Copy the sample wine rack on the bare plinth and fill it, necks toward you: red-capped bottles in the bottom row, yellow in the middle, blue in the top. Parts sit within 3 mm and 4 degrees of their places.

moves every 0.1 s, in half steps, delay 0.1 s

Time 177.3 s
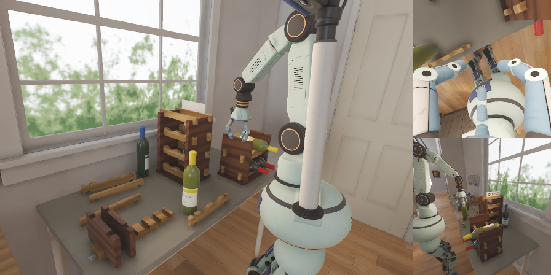C517 R543586519503600502600497491058t500463646i532519647m468518647e578470462

R399496425497476502500
R396496425497476502500
R397496422497476502500
R397496422497474502500
R401498424497476502500
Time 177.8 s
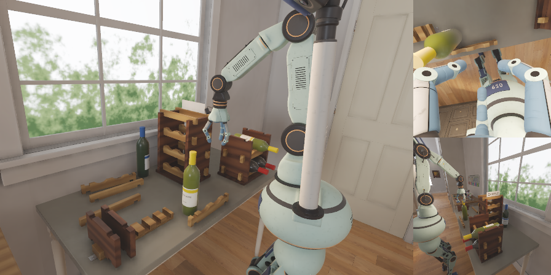C517 R515585498503600502599497514058t500463646i532519647m468518647e573470463

R405502427497478502500
R423512442497484502500
R448528461497492502500
R474528481
hold
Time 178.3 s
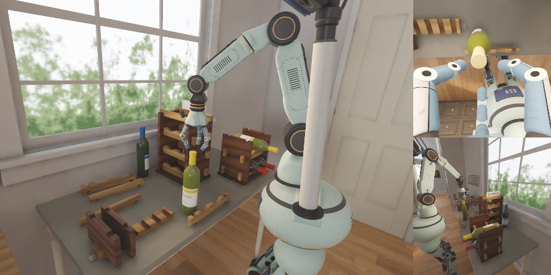C517 R493587482502600502595497531058t500463646i532519647m468518647e560474464

hold
R501502502i499499500m501499500
R495518510499498503500t500504500i496497500m504498500
R490534518498496504500
R494544513t500501500i499499500m502499500
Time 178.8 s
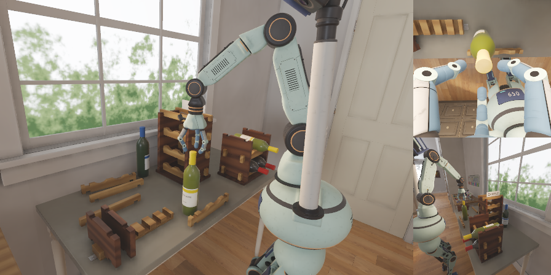C517 R491590482501600501595499531056t500464646i531518647m469518647e557475465

R499548505t500506499i492496498m508495498
R500546500t500504500i496498500m504498500
R500540500i496498500m504498500
R500524500t500503501i498499501m502499501
Rt500503499i495497498m505497498
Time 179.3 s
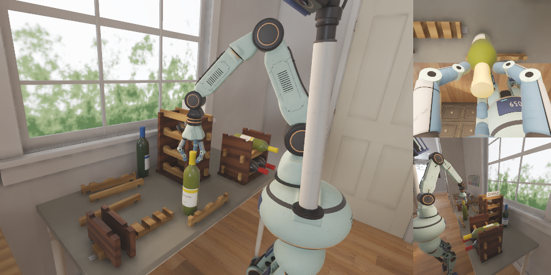C517 R490603484500600500595500532042t500471646i524514646m475514646e549479468

Rt500513496i484490493m517490493
Rt500502499i497498499m503498499
R500500500t500507498i492496497m509495496
Rt500512495i484492492m517491491
Rt500510496i487493494m514492493
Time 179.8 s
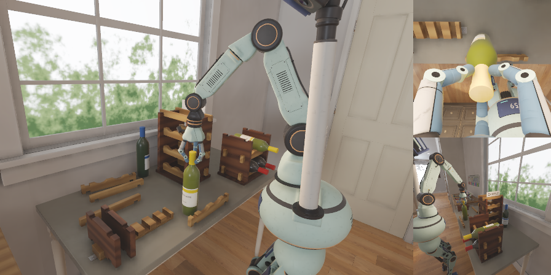C517 R490603484500600500595500532026t500479644i517510644m481510645e549479468

Rt500509496i486492493m515491492
Rt500510496i485492492m517490491
Rt500511495i484491491m518490490
hold
Rt500512495i483491491m519490490
Rt500512494i483491490m519489489
Rt500513494i482490490
R501486502i482490489m520489488
R502464503501502502500t500514493i481490488m521488487
R509436515502504503500t500517491i478488486m523487485
R525408534502508503500i477488485m524486484
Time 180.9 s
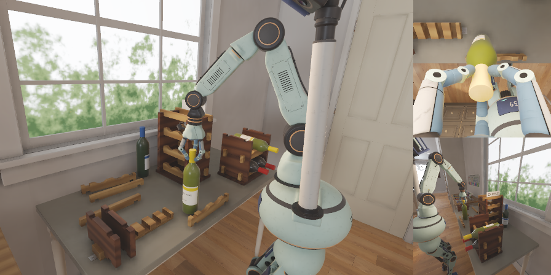C517 R490599484499600500595501531024t500479644i516509644m482510644e551478467

R538402552505514504500
R547408563508518505500t500517491
R552412571508518505500
R556418574509520506500
R557422575507520508500
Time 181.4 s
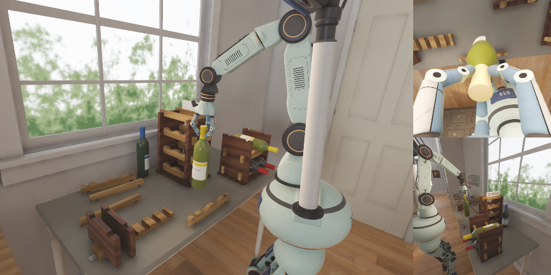C517 R502576501494600505598505518024t500479644i516509644m482510644e571471463

R556424578507520508500
R556426578509522506500
R556428578508522509500
R558428582508520509500
R558428582508520509500
